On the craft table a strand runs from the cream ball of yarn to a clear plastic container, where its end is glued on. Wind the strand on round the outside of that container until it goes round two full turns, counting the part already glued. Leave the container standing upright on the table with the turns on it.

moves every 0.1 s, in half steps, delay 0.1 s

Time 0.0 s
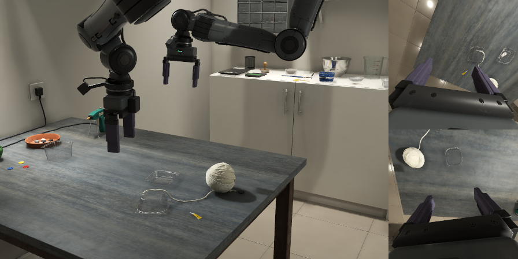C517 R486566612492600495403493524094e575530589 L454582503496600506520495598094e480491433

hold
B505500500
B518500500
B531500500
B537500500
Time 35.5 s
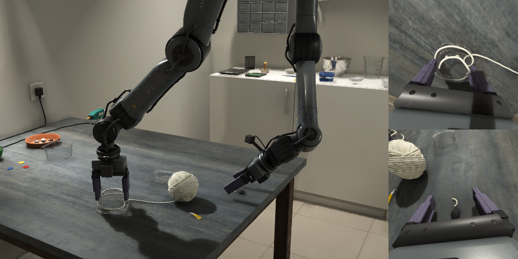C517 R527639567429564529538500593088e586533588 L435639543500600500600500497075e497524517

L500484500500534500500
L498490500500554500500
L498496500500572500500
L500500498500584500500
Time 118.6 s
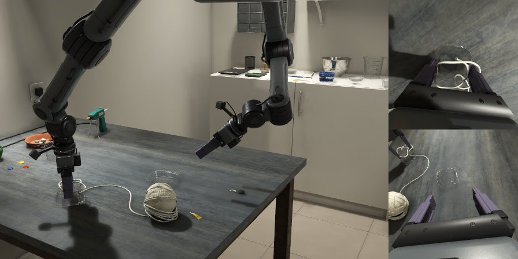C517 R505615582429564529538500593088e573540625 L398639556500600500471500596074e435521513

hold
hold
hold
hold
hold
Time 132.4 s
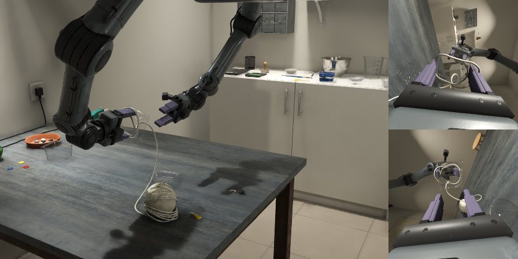C517 R466591600448507415464589529049e548518672 L448588579545508589536407490071e445520473

R480494491488488500500 L520494527514500502500
R485496492492490499497 L516496522510500502500
R489498496494492501500 L510498515506500501500
R494498499496496501497 L507500507504500499500
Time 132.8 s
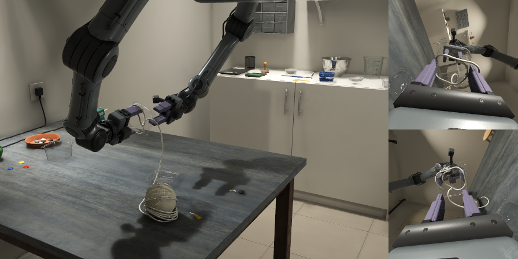C517 R463590599456501410462591519043e541520669 L451587584545501589538409482071e446523476

hold
R500500500500500500497
hold
R500500498500500500497
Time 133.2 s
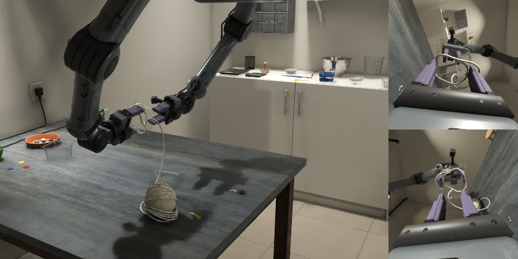C517 R462589599456500410462591518037e541520669 L452588584545500589538409481071e447523476

R497500496502494498500
R494498491504488497497
R487492484506482497500 L498500500
R486492478509476494497
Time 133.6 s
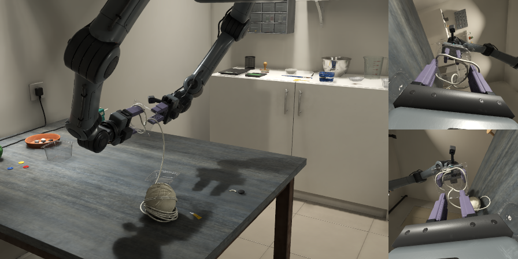C517 R462589597462502408462591518031e538519669 L451588584545500589538409481071e447523476

R484492474511474494500
R485494472511472494497
R487498472511474494500
R487498472510478496500
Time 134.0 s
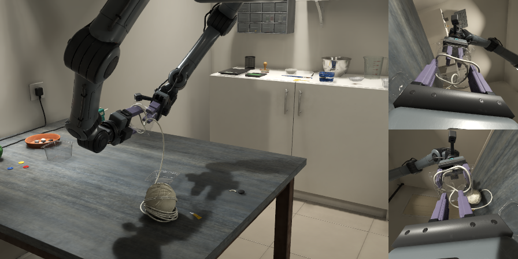C517 R458587590484512402463591518025e521512668 L451588584545500589538409481071e447523476

R491500471506486497500
R494502473504494499500
R496504474502498500500
R497502478
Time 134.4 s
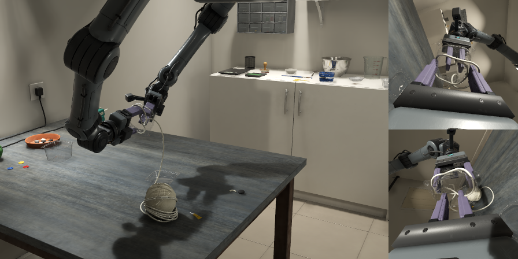C517 R457588585490515402462591518025e516511665 L451588584545500589538409481071e447523476

R497502482
R498502486
hold
R500500498
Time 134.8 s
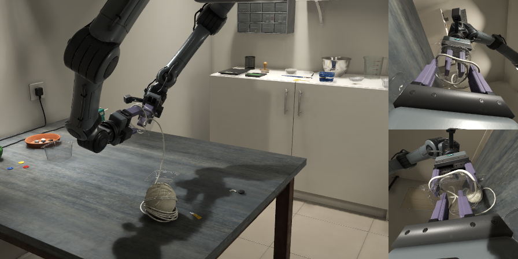C517 R456588581491515402462591518025e515512663 L451588584545500589538409481071e447523476

R500500500500500500497
R500500500500500500496
hold
hold
R500500500500500500497
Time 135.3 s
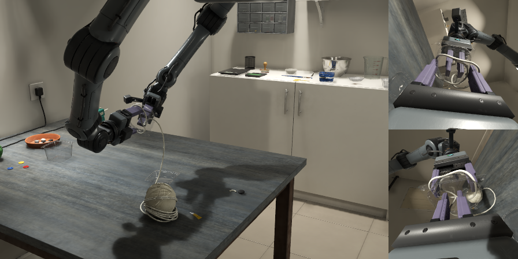C517 R456588581490515402462591518021e515512663 L451588584545500589538409481071e447523476

hold
R500500500500500500497
hold
R500500500500500500497
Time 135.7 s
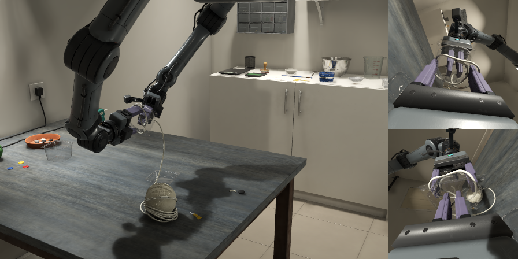C517 R456588581490515402462591518015e515512663 L451588584545500589538409481071e447523476

hold
R500500500500500500497
hold
R500500500500500500497
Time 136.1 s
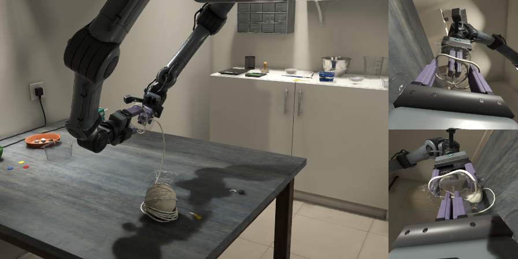C517 R456588581490515402462591518008e515512663 L451588584545500589538409481071e447523476

hold
hold
hold
hold
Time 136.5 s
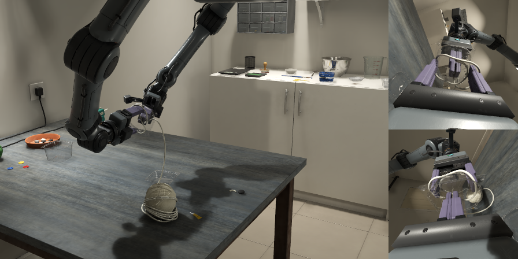C517 R456588581490515402462591518003e515512663 L451588584545500589538409481071e447523476

R500500500500500500496
hold
hold
R500500500500500500509
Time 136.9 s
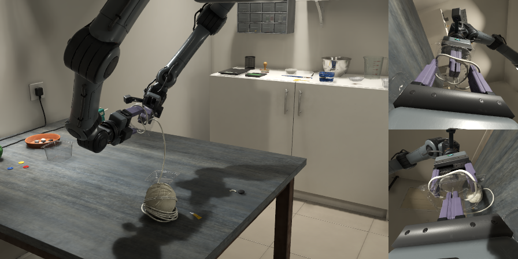C517 R456588581490515402462591518002e515512663 L451588584545500589538409481071e447523476

hold
hold
hold
hold
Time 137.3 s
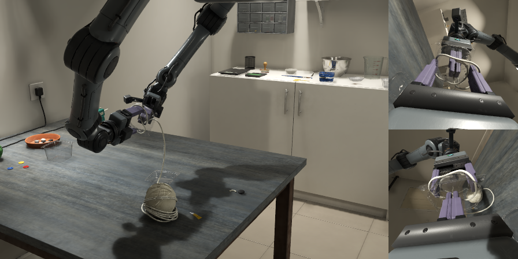C517 R456588581490515402462591518003e515512663 L451588584545500589538409481071e447523476

hold
hold
hold
hold
hold
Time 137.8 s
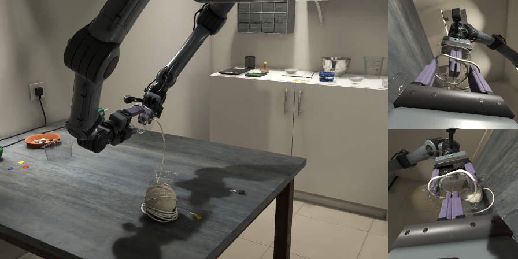C517 R456588581490515402462591518003e515512663 L451588584545500589538409481071e447523476

R502500502498502500500
R503500504498504500500
R507500507496508503500
R507500509494514503500
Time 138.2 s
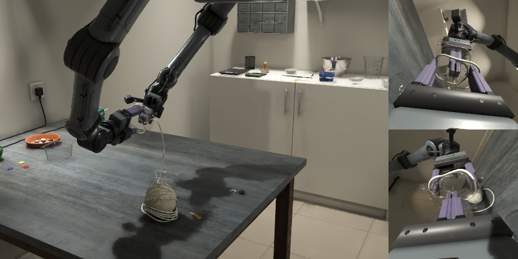C517 R456588582489515402462591518003e516513664 L451588584545500589538409481071e447523476

R510502513492518503500
R510500515490520504500
R510500513490522504500
R510500513492522503500
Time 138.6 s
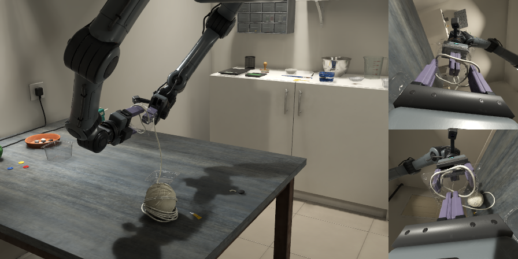C517 R458588584476509403462591517003e525516666 L451588584545500589538409481071e447523476

R510500513493520505500
R508498513493520505500
R507500507492516503500
R507502505494510501500
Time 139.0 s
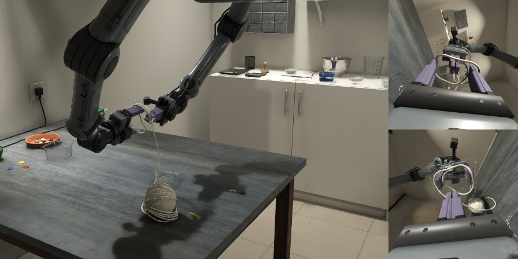C517 R460588587461502408462591518003e536520667 L451588584545500589538409481071e447523476

hold
hold
hold
hold
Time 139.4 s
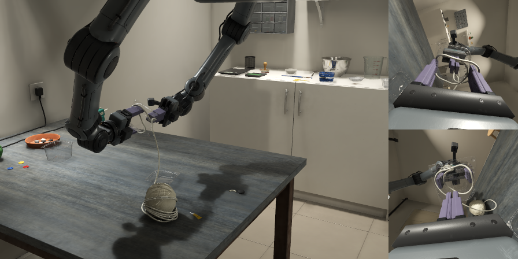C517 R461588588457500410463591517003e539522666 L451588584545500589538409481071e447523476

hold
R502500500
R506500499
R508502497
R510502496
R509502494
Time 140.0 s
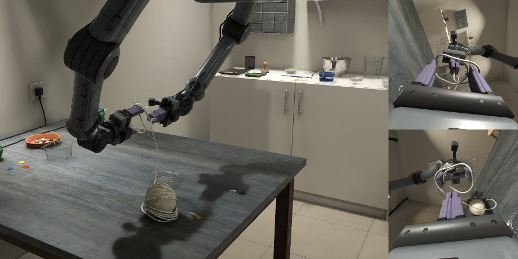C517 R462588587457500410463591518003e539522666 L451588584545500589538409481071e447523476

R510504496
R512504496
R511504494
R511502494
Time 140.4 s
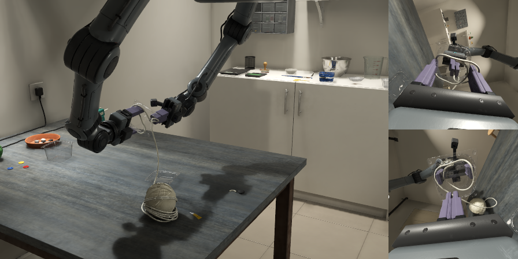C517 R465589586457500410463591517003e541522666 L452588584545500589538409481071e447523476

R509502494
R509504494
R509504494500500500500
hold
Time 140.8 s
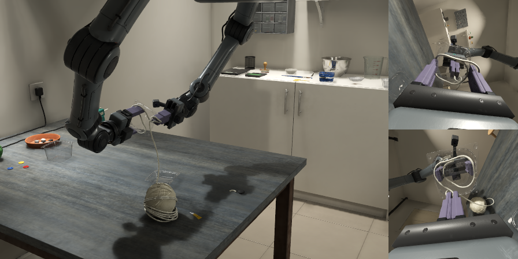C517 R466589585457500410462591518003e542522666 L452588584545500589537409481071e447523477

R502500500 L500500498500500500497
L500500500
L500500500
L500500500500500500497
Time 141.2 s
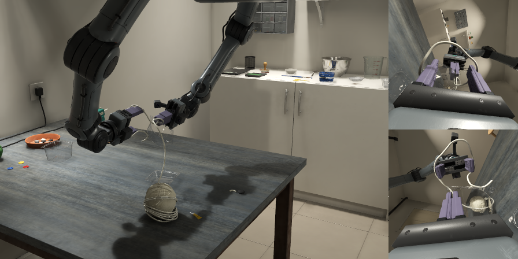C517 R467590585457500410463591518003e542522666 L451588584545500589538409481065e447523476

hold
L500500500500500500497
hold
L500500500500500500497
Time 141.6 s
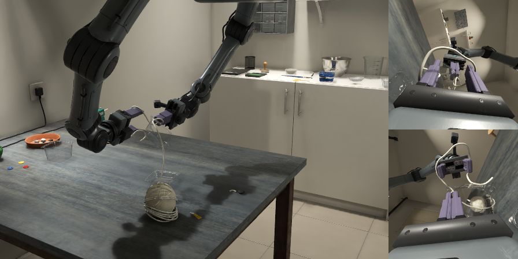C517 R467590585457500410463591518003e542522666 L451588584545500589538409481059e447523476

hold
L500500500500500500497
hold
L500500500500500500497
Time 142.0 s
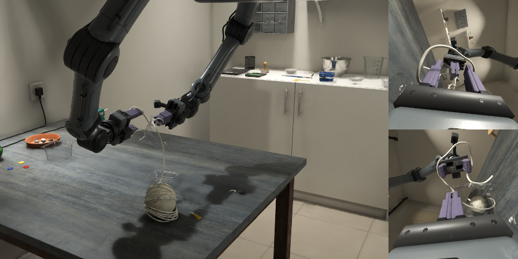C517 R467590585457500410463591518003e542522666 L451588584545500589538409481053e446523476

hold
L500500500500500500497
hold
L500500500500500500497
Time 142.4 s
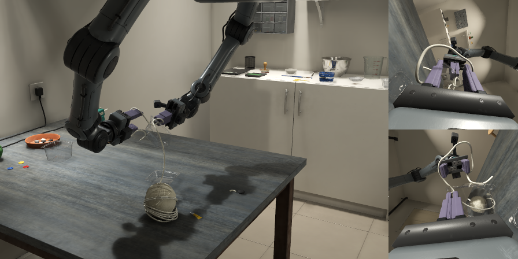C517 R467590585457500410463591518003e542522666 L451588584545500589538409481047e446523476

hold
L500500500500500500497
hold
L500500500500500500497
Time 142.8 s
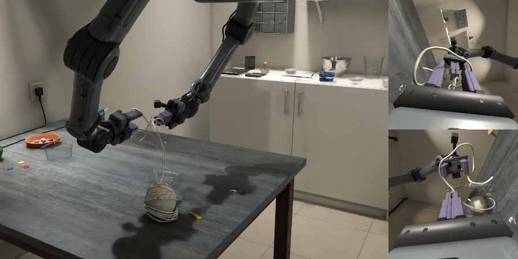C517 R467590585457500410463591518003e542522666 L451588584545500589538409481041e446523476

hold
L500500500500500500497
hold
L500500500500500500497
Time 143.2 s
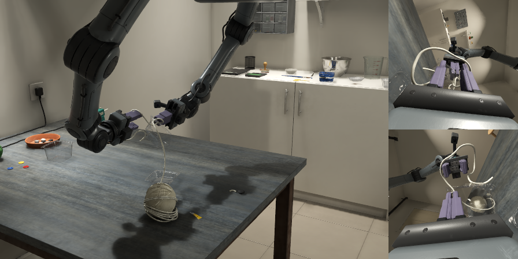C517 R467590585457500410463591518003e542522666 L451588584545500589538409481035e446523476

hold
L500500500500500500497
hold
L500500500500500500497
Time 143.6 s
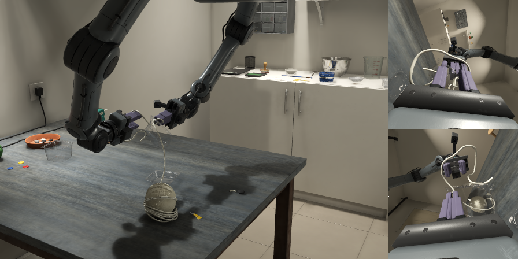C517 R467590585457500410463591518003e542522666 L451588584545500589538409481029e447523476

hold
L500500500500500500497
hold
L500500500500500500497
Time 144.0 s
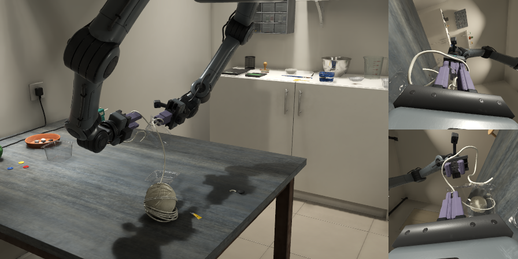C517 R467590585457500410463591518003e542522666 L451588584545500589538409481023e447523476

hold
L500500500500500500497
hold
L500500500500500500497
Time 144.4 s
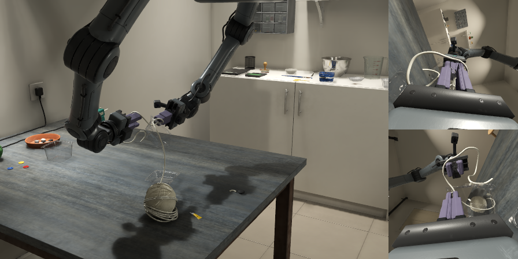C517 R467590585457500410463591518003e542522666 L451588584545500589538409481017e447523476

hold
L500500500500500500497
hold
L500500500500500500497
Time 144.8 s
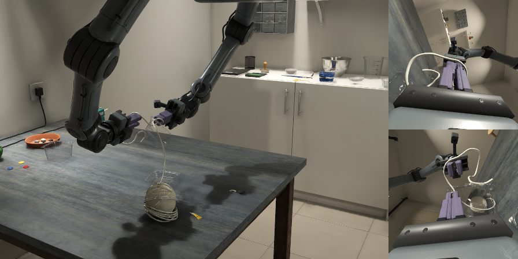C517 R467590585457500410463591518003e542522666 L451588584545500589538409481011e447523476

hold
L500500500500500500497
hold
hold
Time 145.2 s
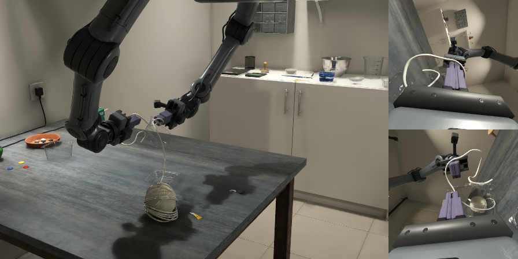C517 R467590585457500410463591518003e542522666 L451588584545500589538409481000e447523476

hold
hold
hold
hold
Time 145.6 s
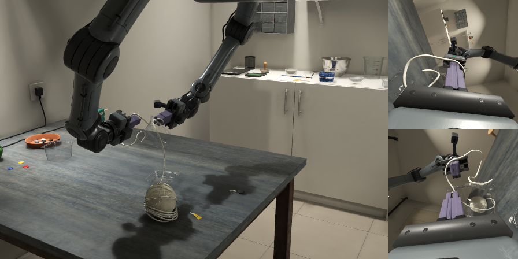C517 R467590585457500410463591518003e542522666 L451588584545500589538409481000e447523476

hold
R500498500 L497498496
R500496500 L493496491
R500494500 L489494483
R500490498 L486492478
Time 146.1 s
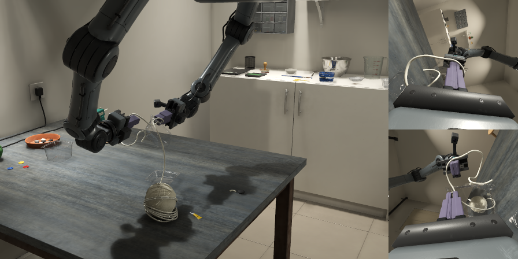C517 R467589585457500410463591518003e542522667 L450587582545500589538409481000e446522475

R498486498 L485488468502502500500
R498482498 L482484460504502499500
R498478500 L486484460508506499500
R500476498 L492486461514510498500
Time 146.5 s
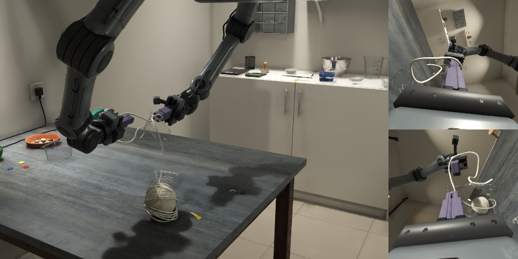C517 R467586584457500410463591518003e543521668 L447584575546498589537410479000e445519472

R500476498 L499492468518512497500
R500474498 L509498470522516497500
R500472498 L516504475524518496500
R498472500 L518506483526518496540
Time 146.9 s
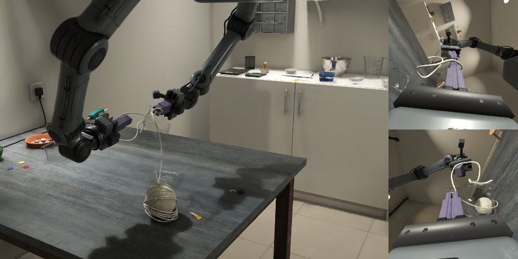C517 R467580584457500410463591518003e544518671 L448583567555484582532413462000e441518476

R498472498 L520508489526518496540
R500472498 L521508493524518496540
R500474498 L520508499524516496540
R498474498 L519508507522516497540
